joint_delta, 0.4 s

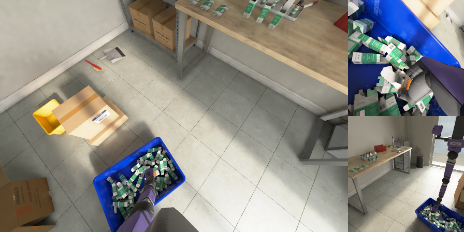R joints -77 -5 22 3 3 2, 27 115 128, -5 -29 -96, 28 92 -29, 28, tips 15 24 123, 21 68 123, 4 68 123, -12 66 120, -27 63 108. Torso joints 12. Base. Camera 243 37 1269, 28 23 -93, 64 -76 0

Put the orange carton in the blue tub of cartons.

R513503493494501488485t500509498i500493499m500498500r500498500l500500500 B500500500
